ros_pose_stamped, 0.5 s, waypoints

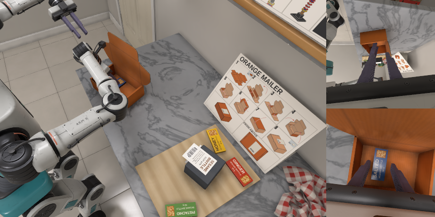R 533 37 867, 36 0 -93, 0 -100 0, 60. L 567 275 1006, 0 -82 -58, 100 1 0, 30. Base. Camera 148 -666 1694, 42 39 -82, 67 -74 0
right_pose: {position: {x: 0.5326, y: 0.0373, z: 0.8672}, orientation: {x: -0.983, y: -0.001, z: -0.184, w: 0.001}}
right_gripper: {position: 0.0601}
left_pose: {position: {x: 0.5670, y: 0.2746, z: 1.0062}, orientation: {x: 0.626, y: 0.630, z: -0.325, w: 0.326}}
left_gripper: {position: 0.0299}
base: {forward: 0.0000, left: 0.0000, turn_left: 0.000}

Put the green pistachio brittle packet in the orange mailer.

right_pose: {position: {x: 0.5200, y: -0.0825, z: 0.9172}, orientation: {x: -0.982, y: 0.054, z: -0.181, w: -0.013}}
left_pose: {position: {x: 0.5674, y: 0.2744, z: 1.0059}, orientation: {x: 0.626, y: 0.630, z: -0.325, w: 0.326}}
base: {forward: -0.0001, left: 0.0000, turn_left: 0.000}
